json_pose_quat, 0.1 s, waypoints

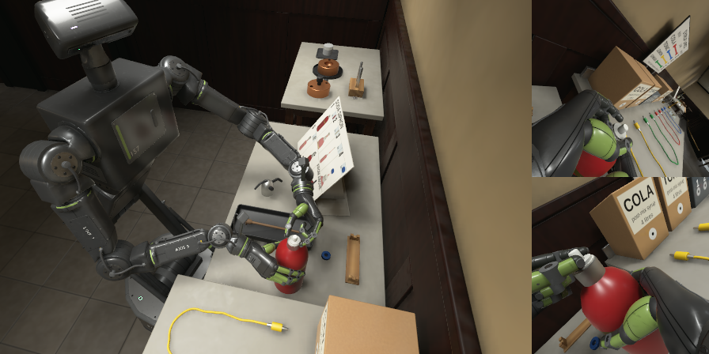R 581 -28 143, 65 64 -41, 71 -71 1, 89, tips 15 -6 124, 21 100 125, 4 96 126, -13 97 122, -28 99 105. L 580 -28 253, -19 -96 -19, -98 18 8, 17, tips 15 -25 124, 15 -70 125, 7 -44 72, -10 -41 63, -22 -40 56. Base. Camera 698 -476 966, -29 63 -72, 90 43 1
{"right": {"position": [0.581, -0.028, 0.143], "rotation": [0.205, -0.775, -0.324, -0.503], "gripper": 0.089, "thumb": [0.015, -0.006, 0.124], "index": [0.021, 0.100, 0.125], "middle": [0.004, 0.096, 0.126], "ring": [-0.013, 0.097, 0.122], "little": [-0.028, 0.099, 0.105]}, "left": {"position": [0.580, -0.028, 0.253], "rotation": [0.508, 0.511, -0.576, 0.386], "gripper": 0.017, "thumb": [0.015, -0.025, 0.124], "index": [0.015, -0.070, 0.125], "middle": [0.007, -0.044, 0.072], "ring": [-0.010, -0.041, 0.063], "little": [-0.022, -0.040, 0.056]}, "base": [0.000, 0.000, 0.000]}

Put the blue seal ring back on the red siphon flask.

{"right": {"position": [0.581, -0.028, 0.142], "rotation": [0.206, -0.778, -0.323, -0.498], "gripper": 0.074, "thumb": [0.014, 0.033, 0.124], "index": [0.021, 0.084, 0.128], "middle": [0.004, 0.076, 0.123], "ring": [-0.012, 0.091, 0.122], "little": [-0.028, 0.099, 0.106]}, "left": {"gripper": 0.016, "thumb": [0.015, -0.024, 0.124], "index": [0.015, -0.068, 0.125], "middle": [0.007, -0.044, 0.074], "ring": [-0.010, -0.041, 0.066], "little": [-0.021, -0.040, 0.059]}, "base": [0.000, 0.000, 0.001]}
